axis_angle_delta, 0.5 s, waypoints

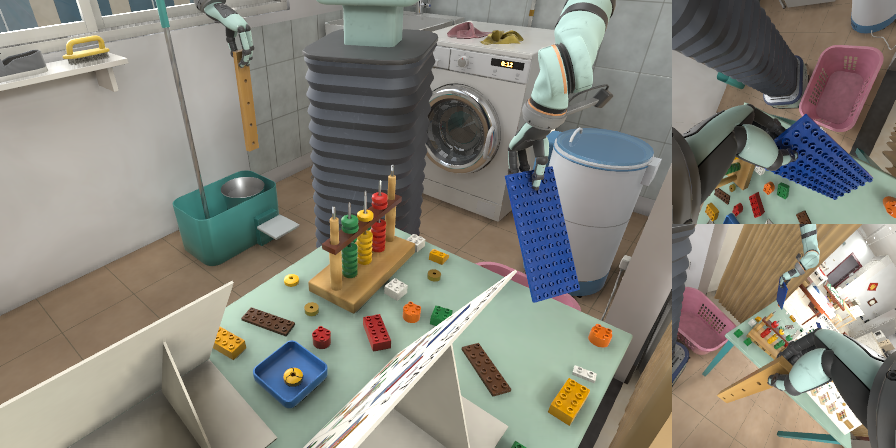R 383 -167 1086, -1 2 -100, 36 93 1, 7, tips 13 28 104, 20 47 105, 5 47 105. L 461 436 934, 31 28 -91, 63 66 41, 2, tips 12 -30 104, 19 -44 105, 5 -46 104. Base. Camera 1230 371 1320, -77 -31 -55, -35 94 -3

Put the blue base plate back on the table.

right position: 0.0 0.0 0.0; gripper: 0.0; thumb: 0.2 1.7 -0.6; index: -0.2 -0.8 -0.3; middle: 0.0 -0.6 -0.3
left position: 1.1 0.3 -1.3; rotation: 0.54 -0.23 -0.81 6.5; gripper: 0.0; thumb: 0.3 -1.6 -0.6; index: -0.1 0.8 -0.3; middle: -0.1 0.7 -0.4
base: 0.0 0.0 0.0
